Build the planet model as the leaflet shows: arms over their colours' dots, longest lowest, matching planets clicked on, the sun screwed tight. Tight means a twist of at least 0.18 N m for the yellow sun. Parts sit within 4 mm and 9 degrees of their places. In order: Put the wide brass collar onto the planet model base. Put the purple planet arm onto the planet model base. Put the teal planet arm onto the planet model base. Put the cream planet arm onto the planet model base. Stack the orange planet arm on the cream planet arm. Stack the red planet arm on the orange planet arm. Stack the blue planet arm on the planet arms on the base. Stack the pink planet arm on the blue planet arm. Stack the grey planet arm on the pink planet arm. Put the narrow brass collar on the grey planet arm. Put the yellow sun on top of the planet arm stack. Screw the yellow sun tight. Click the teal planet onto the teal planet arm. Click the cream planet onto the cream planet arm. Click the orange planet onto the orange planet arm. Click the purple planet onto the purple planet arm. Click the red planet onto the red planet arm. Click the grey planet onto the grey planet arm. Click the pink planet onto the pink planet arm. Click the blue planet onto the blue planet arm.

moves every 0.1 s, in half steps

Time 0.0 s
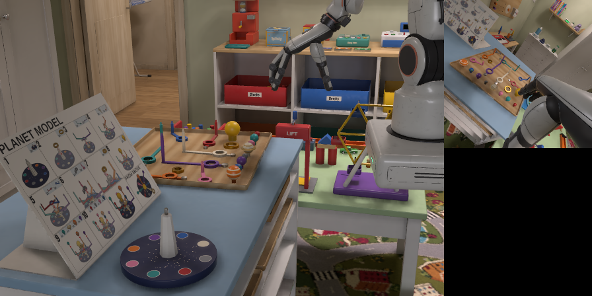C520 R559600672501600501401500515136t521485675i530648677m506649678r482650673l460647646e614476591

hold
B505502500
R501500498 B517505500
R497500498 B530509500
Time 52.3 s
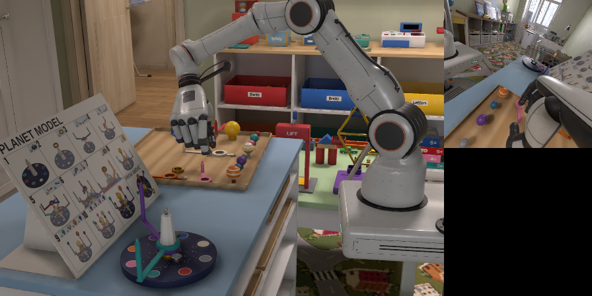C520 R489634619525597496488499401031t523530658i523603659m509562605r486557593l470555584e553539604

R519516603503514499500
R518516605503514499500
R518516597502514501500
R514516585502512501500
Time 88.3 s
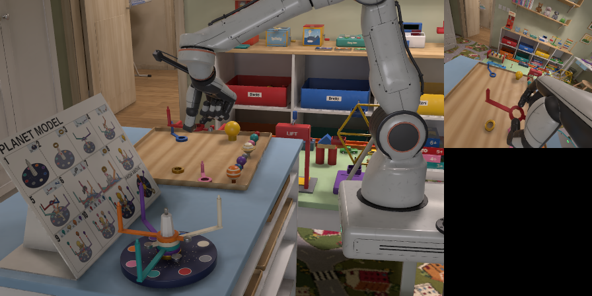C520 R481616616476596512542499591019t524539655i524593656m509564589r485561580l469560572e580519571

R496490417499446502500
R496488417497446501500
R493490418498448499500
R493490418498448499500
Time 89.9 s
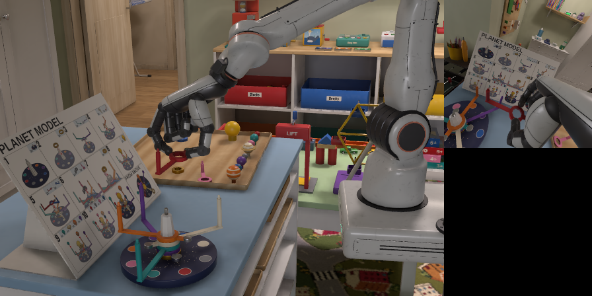C520 R474609540491597478406499535019t524539655i524593656m509564589r485561580l469560572e608516571

R488488419496448499500
R490488420496448499500
R488490422494450501500
R488490419494448501500
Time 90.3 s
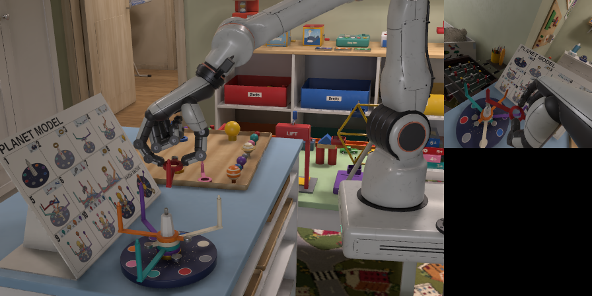C520 R472608521501597476400500496019t524539655i524593656m509564589r485561580l469560572e600516569

R488490419496448499500
R488494419496448499500
R489520424494452501500
R490546433494460501500
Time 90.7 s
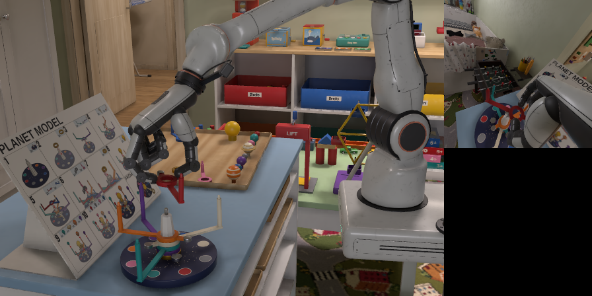C520 R470611504510597479409500459019t524539655i524593656m509564589r485561580l469560572e587517565

R494556462496478499500
R498548489
R500528500494500501500
hold
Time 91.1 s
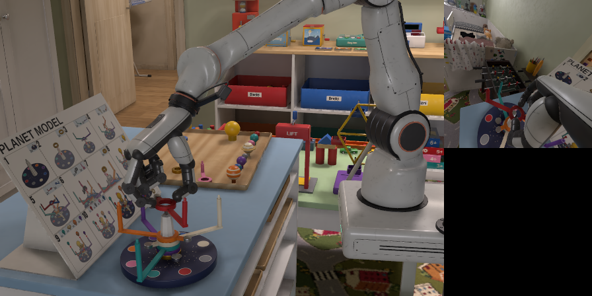C520 R469619500512597478412500453019t524539655i524593656m509564589r485561580l469560572e580519563

hold
R501498503
hold
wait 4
R502498504
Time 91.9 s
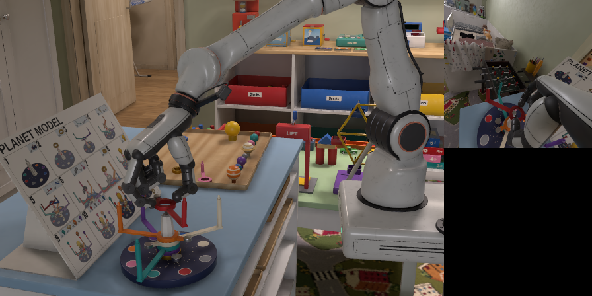C520 R469619500511597477412500453019t524539655i524593656m509564589r485561580l469560572e580519563

hold
hold
hold
R502508504500498500500
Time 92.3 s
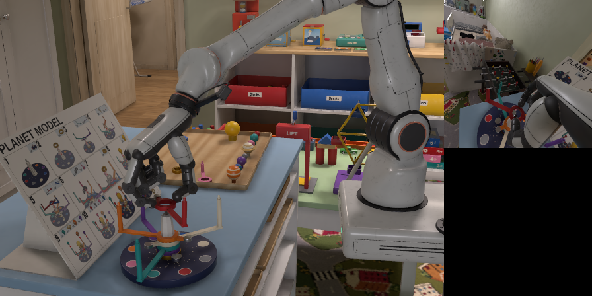C520 R469619501511597477412500453019t524539655i524593656m509564589r485561580l469560572e580519563

R501522506
R501538506
R502550504
R502548501
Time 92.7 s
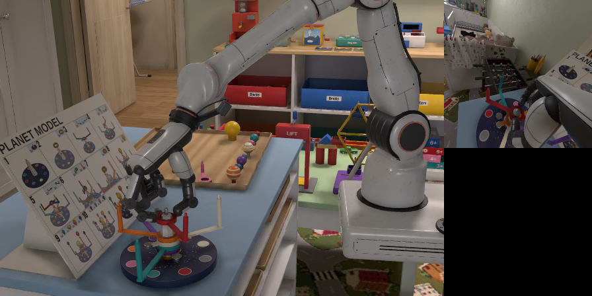C520 R469627501512597478412500452019t524539655i524593656m509564589r485561580l469560572e576520562

R502540501
R502528501
R501518503
R501510503
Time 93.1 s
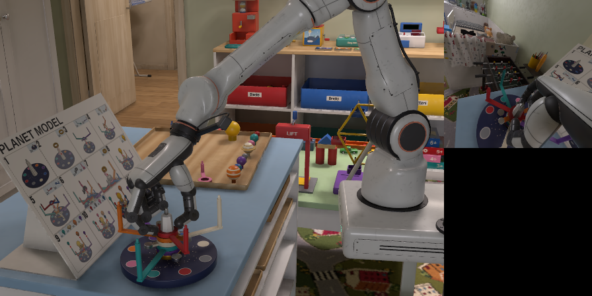C520 R469634501512597477412500452019t525538655i524593656m509564589r485561580l469560572e573521561

hold
hold
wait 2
Rt500507498i501494498
Rt500500501i500499500
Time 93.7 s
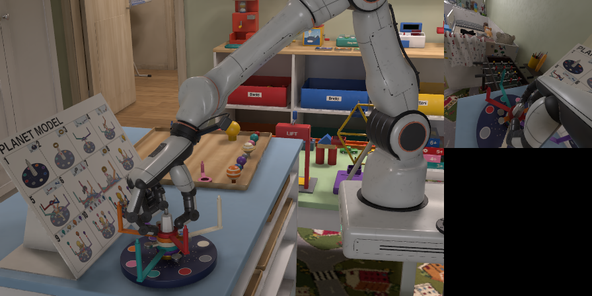C520 R469634501512597478412500452019t525538654i524593656m509564589r485561580l469560572e573521561

Rt500499500i500501500
Rt500498500i500502500
Rt499497500i499503500
Rt499497501i499503500
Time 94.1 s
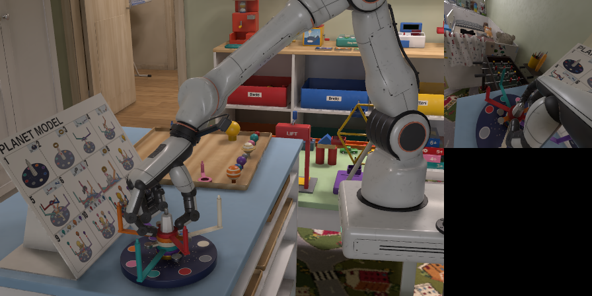C520 R469635501512597478412500452022t525536655i524595656m509564589r485561580l469560572e573522561

Rt498494501i499506500m500498506r500497504l501497503
Rt499497500i500504500m500497510r501496505l500498504
Rt499499499m500497511r500498509l501497508
Rm500500509r500499506l501500505
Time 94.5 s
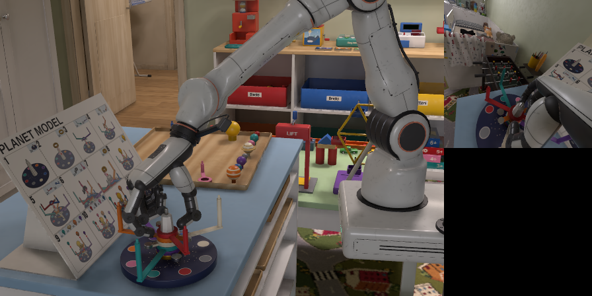C520 R469635501512597478412500452027t524532655i524601657m509561599r486557586l469557577e573522561

Rm500501506l501500503
Rr500500503l500500502
Rm500500502r500500503l500500502
Rr500500503l500500502
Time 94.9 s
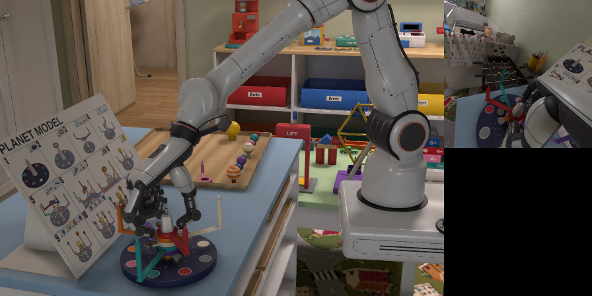C520 R469635501512597478412500452028t524532654i524601657m509562605r486557591l469556582e573522561

Rr500500503l501500502
R502490501t500507500i500494500l501499502
R502478501i501489500l501499502
R503458502i500495500
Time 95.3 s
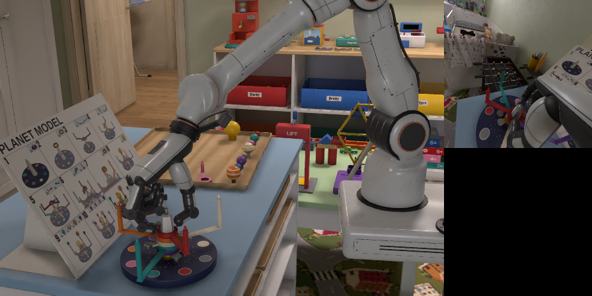C520 R469632501512597477412500452018t524538654i524593657m509561605r486557594l470556584e574521561

R503442502t501500500i500495500
R501426513t500500499i500498499m500500499r500500499l500500499
R499418533502500501500t500499500i500498500m499500500r500500499l501500500
R496434563503502502500t500504500i500498500r500500499l501500500
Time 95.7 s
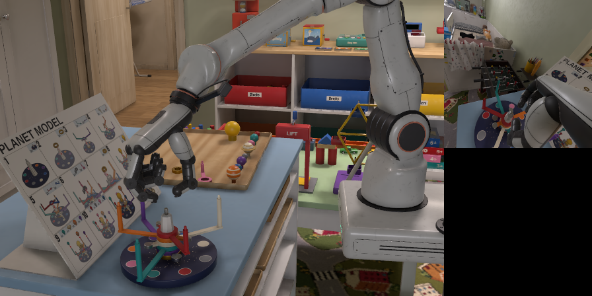C520 R469616506510597478412499453016t524538654i525591656m509561605r486557593l470555584e581519564

R495470589504504501500t500505501i500499500r500500501l500500501
R495496606504504501500t501505499i501496498m500500499r500500499l500500499
R494506610505504503500t500501500i500499500m500501501r500500501l500500501
R493506612505506503500i500498500m500501500r500500499l501500500
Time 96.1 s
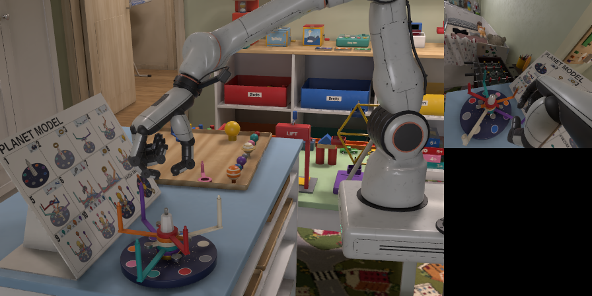C520 R468615526508598480410498456010t525543654i525589656m509561604r486557593l470555584e586518568

R492506611506506502500t500504499i500495499m500501497r500501497l500501497
R494508610506506502500t500501500i500499500m500500501r500501500l500500499
R494510610508504503500i500502500r500500501l500500501
R494508610508504503500
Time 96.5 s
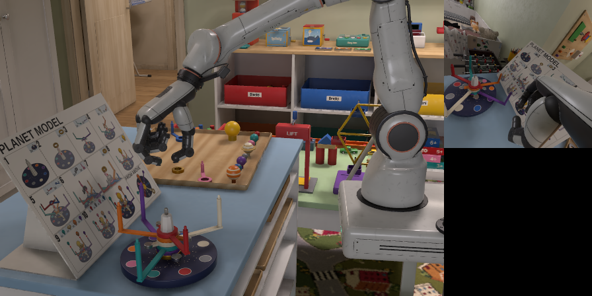C520 R466617550505598483409497459009t524544654i525588656m509561605r486558593l470556584e586518571

R492508611508506503500
R492508611508506503500
R493508609506506502500
R493506609508506503500
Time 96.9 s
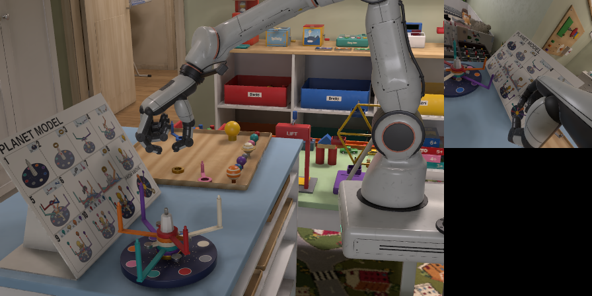C520 R464619576501599487407497464011t524544654i525590656m509562606r486557594l470556584e584518575

R493508612508506503500
R494508610508506503500
R494508610508506503500
R494506608508504503500
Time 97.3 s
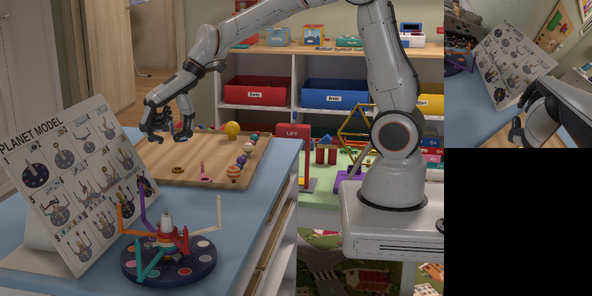C520 R462620601499600492405496468011t524544654i525590656m509562606r486557594l470556584e580520580

R494506608508504503500
R493506605506506502500
R493506605506506502500
R494508608508506503500
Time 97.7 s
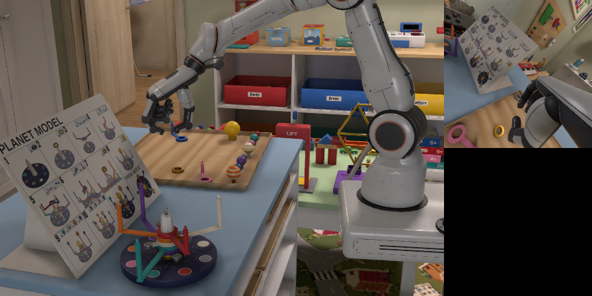C520 R460622622497600495405496470011t524544654i525590656m509562606r486557594l470556584e574523588

R494508608508506503500
R494506608508506503500
R495506606508506503500
R495506606508506503500
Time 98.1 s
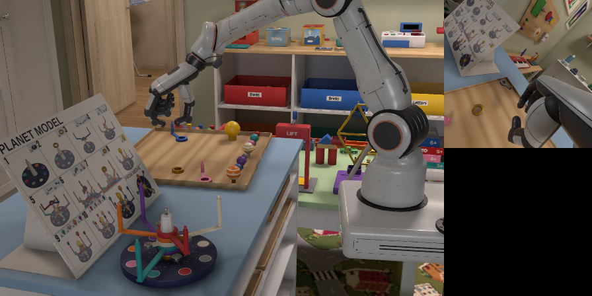C520 R459623646496600499403496474011t524544654i525590656m509562606r486557594l470556584e568528598

R492506606508506503500
R492506606509506504500
R492506606509506504500
R495504606508506503500
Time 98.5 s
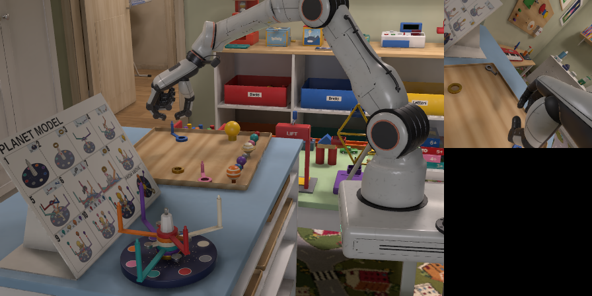C520 R457625670494600504403495478011t524544654i525590656m509562606r486557594l470556584e563536609

R493504605507506505500
R492506606507506505500
R492508606508506503500
R492508604509506504500
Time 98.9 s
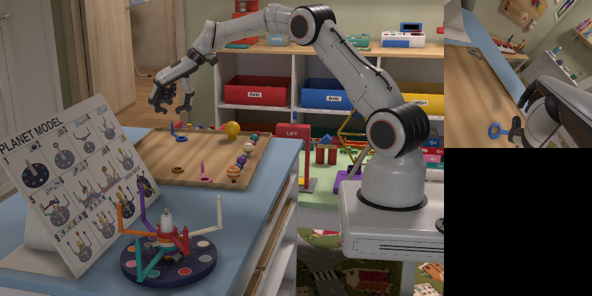C520 R455627696493599509402495482011t524544654i525590656m509562606r486557594l470556584e558549622

R492510599509506504500
R496520577
R496534541505502503500
R497532515
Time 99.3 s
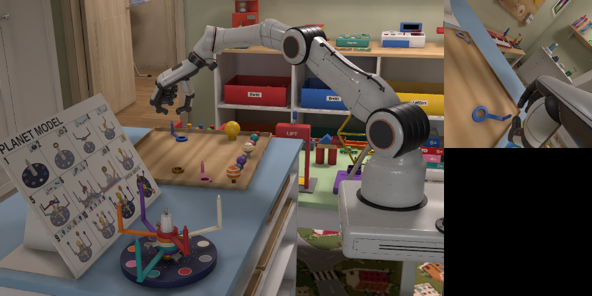C520 R454633711492599512401494484011t524544654i525590656m509562606r486557594l470556584e554563632

R499514502
hold
hold
hold
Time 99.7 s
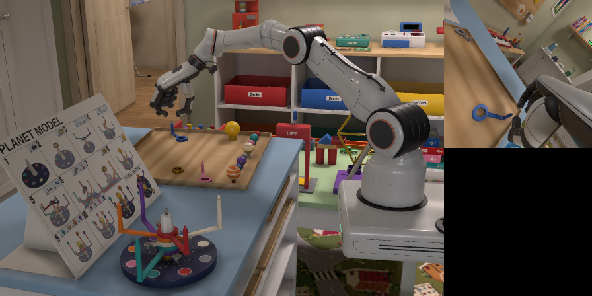C520 R454634711491599513401493484011t524544654i525590656m509562606r486557594l470556584e554563632

hold
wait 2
R502496494
hold
hold
